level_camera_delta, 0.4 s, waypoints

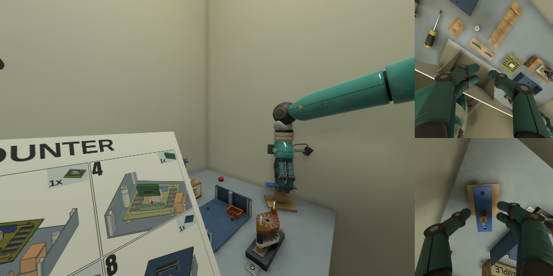R 247 203 449, -1 100 0, -22 0 -98, 46, tips 0 -32 146, 12 31 146, -12 31 147. L -294 -38 142, 0 100 -1, 24 1 97, 16, tips 0 17 146, 12 -16 147, -12 -16 146. Base. Camera 279, 0 11 99, 100 0 0

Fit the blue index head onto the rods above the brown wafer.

R500500500500500500487t500508500i500494500m500492500 L500501500500500500501t500501500i500500500m500500500 B500500500
